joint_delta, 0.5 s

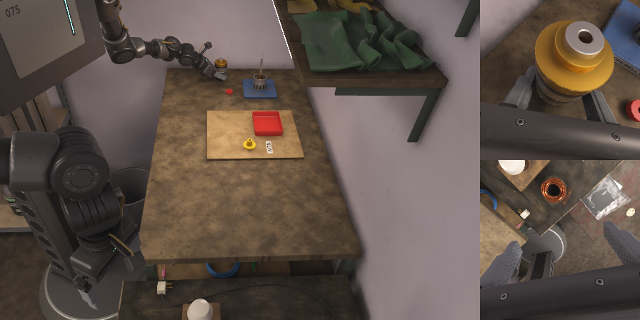R joints 102 41 -116 97 -71 7 145, 538 -332 285, 0 0 -100, 0 -100 0, 110. L joints -24 23 59 67 -25 -15 -150, 181 814 30, 50 60 -63, 77 -64 0, 58. Torso joints 944. Base. Camera 880 -578 929, -28 68 -68, 91 42 4

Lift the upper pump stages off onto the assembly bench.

R499500500500501499500500 L504508477465520528498490 T501 B500500500
